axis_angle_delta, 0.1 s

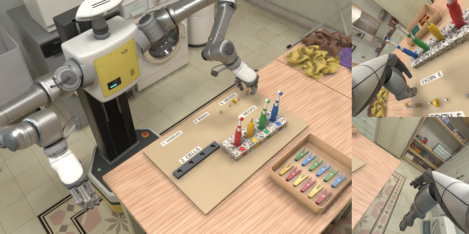R 553 -454 249, 0 0 -100, 98 -17 0, 104, tips 9 -10 133, 25 112 135, 7 113 135, -11 113 131. L 581 328 125, -8 29 -95, -98 -18 3, 18, tips 15 -27 134, 16 -75 135, 7 -47 80, -11 -44 71. Base. Camera 1128 -572 1076, -51 45 -73, 70 71 -6

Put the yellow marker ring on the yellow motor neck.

right position: 0.0 0.0 0.0
left position: -2.9 0.1 -2.8; rotation: 0.39 0.18 -0.90 9.4; gripper: 1.8; thumb: 0.0 0.0 0.0; index: 0.0 0.0 0.0; middle: 0.0 0.0 0.0; ring: 0.0 0.0 -0.1
base: 0.0 0.0 0.0
